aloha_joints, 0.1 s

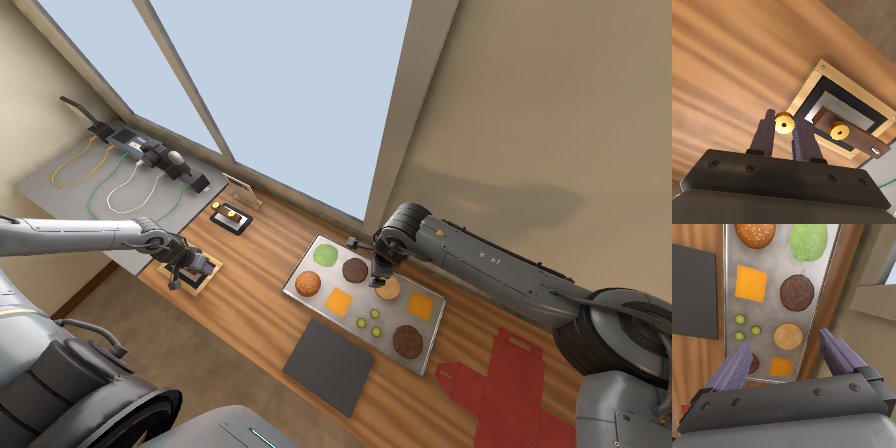R joints 88 7 -106 87 -69 -2 -120, 459 25 249, 3 7 -100, 94 34 5, 94. L joints -19 95 -41 101 -31 -4 116, 209 572 104, 0 0 -100, -32 95 0, 26. Torso joints 713. Base. Camera 218 31 908, 42 23 -88, 47 -88 0
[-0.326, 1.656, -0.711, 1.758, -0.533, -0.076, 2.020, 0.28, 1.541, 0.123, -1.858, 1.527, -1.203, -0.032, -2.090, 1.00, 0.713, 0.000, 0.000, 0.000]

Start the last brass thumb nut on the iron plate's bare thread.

[-0.312, 1.694, -0.757, 1.649, -0.501, 0.046, 2.261, 0.00, 1.541, 0.122, -1.858, 1.526, -1.204, -0.031, -2.090, 1.00, 0.713, 0.000, 0.000, 0.000]
